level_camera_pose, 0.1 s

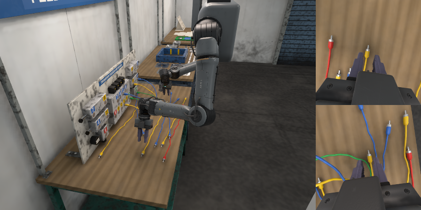R 57 768 1539, 9 93 36, 97 0 -26, 26. L -101 768 948, -10 93 -36, -96 0 27, 26. Base. Camera 871, -1 49 87, 100 2 0
R514692635509593536597500474026 L475692487490593464404500527026 B500500500

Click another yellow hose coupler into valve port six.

R514693635509593536597500474026 L475693487
